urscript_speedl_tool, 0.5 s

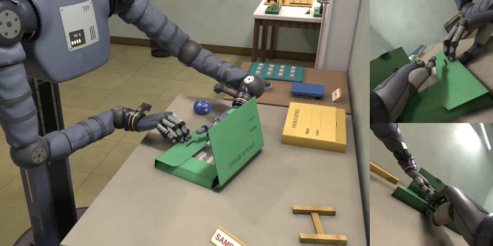R -5 609 1096, 72 57 -40, 48 -82 -32, 15, tips 15 37 122, 21 66 127, 4 68 126, -12 66 122, -27 58 109. L 99 621 1061, -22 91 -34, 49 40 77, 7, tips 65 -95 80, 23 -79 105, 4 -154 102, -18 -145 97, -40 -123 85. Base. Camera 1392, 0 45 89, 100 0 0

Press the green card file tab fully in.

speedl(in_tool([0.000, 0.000, 0.000, 0.00, 0.00, 0.00]), a=5) # right
rq_move(255) # right
set_thumb([0.000, 0.000, 0.000]) # right
set_index([0.000, 0.000, 0.000]) # right
set_middle([0.000, 0.000, 0.000]) # right
set_ring([0.000, 0.000, 0.000]) # right
set_little([0.000, 0.000, 0.000]) # right
speedl(in_tool([0.003, -0.078, 0.058, -0.01, 0.00, 0.02]), a=5) # left
rq_move(238) # left
set_thumb([0.000, 0.000, 0.000]) # left
set_index([0.000, 0.000, 0.000]) # left
set_middle([0.000, 0.000, 0.000]) # left
set_ring([0.000, 0.000, 0.000]) # left
set_little([0.000, 0.000, 0.000]) # left
set_base([0.000, 0.000, 0.000])
